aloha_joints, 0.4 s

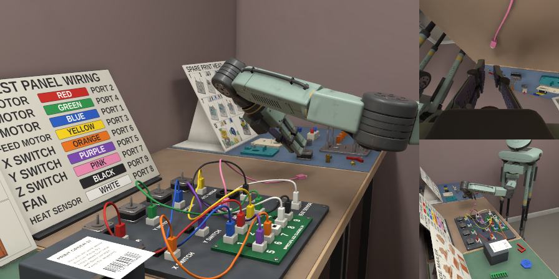R joints -20 95 82 81 -139 -110 -107, 602 -238 937, -70 -11 -70, 43 -85 -30, 18. Torso joints 600. Base. Camera 1065 800 1199, -23 -95 -22, -97 23 0
[-0.341, 1.657, 1.432, 1.411, -2.427, -1.911, -1.874, 0.15, 0.600, 0.000, 0.000, 0.000]

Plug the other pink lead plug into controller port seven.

[-0.261, 1.621, 1.518, 1.245, -2.466, -2.013, -1.693, 0.15, 0.595, 0.000, 0.000, 0.000]
